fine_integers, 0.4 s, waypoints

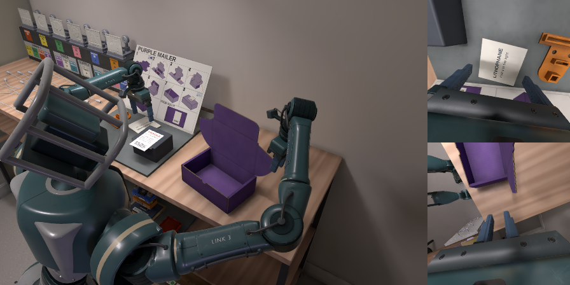R 520 -253 1084, 0 18 -98, 100 0 0, 23. L 520 440 934, 1 -13 -99, -1 99 -13, 110. Base. Camera -134 -613 1726, 57 54 -61, 70 -71 2
52047,-25251,108416,-21268,-21233,-1880,2304,52002,44026,93386,-150,31303,-2048,11000,0,0,0

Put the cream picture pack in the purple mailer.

52036,-25243,108386,-21251,-21268,-1873,2304,51468,43834,89423,-297,31367,-1932,11000,1,-18,1
